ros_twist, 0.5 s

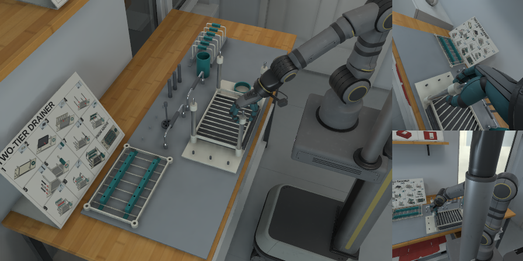R 347 225 199, -2 0 -100, 91 41 -2, 31, tips 13 18 104, 20 61 105, 5 61 105. Base. Camera 158 1127 1141, 25 -63 -74, -93 -36 0

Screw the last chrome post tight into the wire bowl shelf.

twist: {linear: {x: 0.000, y: 0.000, z: -0.002}, angular: {x: -0.01, y: 0.00, z: 1.27}}
gripper: {position: 0.030}
thumb: {thumb_x: 0.000, thumb_y: 0.000, thumb_z: 0.000}
index: {index_x: 0.000, index_y: 0.000, index_z: 0.000}
middle: {middle_x: 0.000, middle_y: 0.000, middle_z: 0.000}
cmd_vel: {linear: {x: 0.000, y: 0.000}, angular: {z: 0.000}}
